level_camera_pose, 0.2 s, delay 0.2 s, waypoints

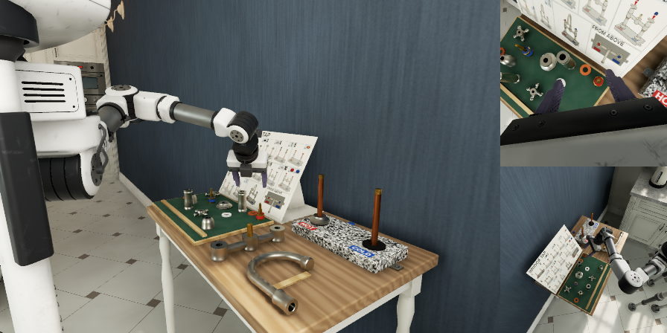R 0 238 898, 9 81 59, 99 2 -17, 73. Base. Camera 372, 0 20 98, 100 1 0
R500559475509581559599502483073 B500500500

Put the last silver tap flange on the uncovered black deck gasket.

R483561495512581557597502477073
